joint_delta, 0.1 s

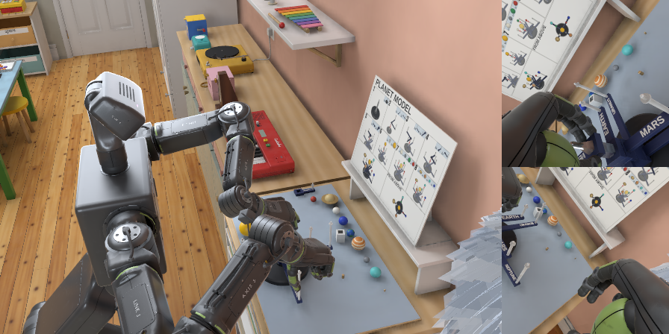R joints 93 87 -70 124 95 -73 14, 392 -319 1016, 1 0 -100, 90 43 1, 43, tips 15 18 124, 23 76 126, 6 75 125, -10 40 66, -21 39 59. L joints 101 -4 -100 105 60 -108 100, 415 -47 921, 13 35 -93, -99 -1 -14, 22, tips 15 -27 124, 24 -65 126, 7 -63 124, -10 -43 56, -22 -42 50. Torso joints 345. Base. Camera 139 -1040 1802, 17 82 -54, 97 -23 -5

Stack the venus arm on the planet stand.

R500500500500500501500501t500499500i500500500m500500500l501500499 L489501504500489493497485t502484496i498511497m499504498r500500500l500500500 B500500500
